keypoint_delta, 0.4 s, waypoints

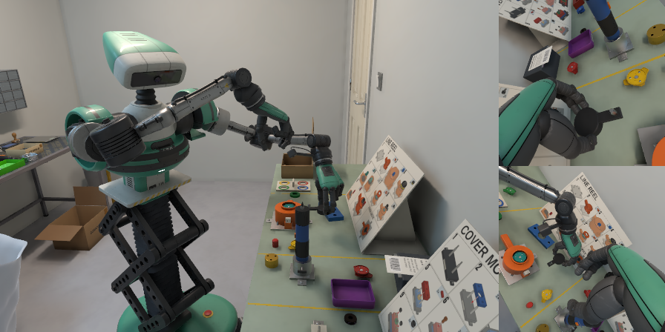R 57 278 957, 0 100 0, 94 0 35, 38, tips 15 20 124, 24 73 126, 6 74 125, -10 40 66, -21 39 60. L 225 520 1026, 0 100 1, -17 -1 99, 39, tips 15 -19 124, 24 -74 126, 7 -73 125, -10 -42 56, -22 -41 51. Base. Camera 621, -2 33 94, 100 5 0

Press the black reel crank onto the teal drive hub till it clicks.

R500500500504500501496500498t500501500i500499500m500500500r500500500l500500500 L463490530481499474518499523t502478495i499512497m500511497r500498499l500499500 B500500500
